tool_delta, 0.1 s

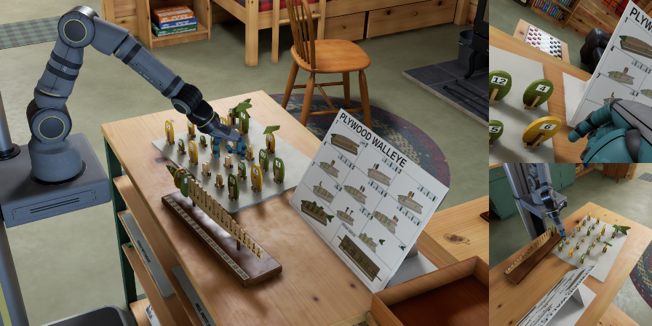R -40 922 1498, 0 99 14, 100 2 -10, 39, tips 12 4 104, 12 75 106, 5 37 63. Base. Camera 1059, 0 53 85, 100 0 0

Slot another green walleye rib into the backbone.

R519535503495500526499t500500500i500500500m500500500
